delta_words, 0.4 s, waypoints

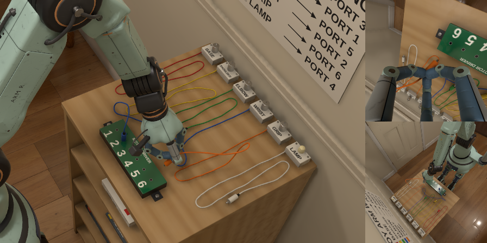R 107 1139 741, 36 92 -17, -36 31 88, 1, tips 0 -8 133, 6 4 131, -7 6 133. Base. Camera 1249, 9 80 60, 99 -11 0

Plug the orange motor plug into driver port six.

R left 27 down 5 near 7 tipaway 1 cw 8 tipright 16 close 1t500505497i498499499m506494495 B500500500
